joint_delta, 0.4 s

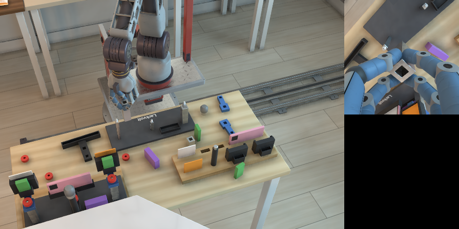R joints 34 2 117 0 62 -82, 651 -222 232, 0 1 -100, 67 75 0, 0, tips 19 -6 146, 18 8 146, -18 7 146, -18 -7 146. Torso joints 272. Base. Camera 1684 -419 1311, -63 23 -74, 35 94 0

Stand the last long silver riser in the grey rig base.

R555506510492482469500t499512494i500483491m500482490r500519490 B500500500
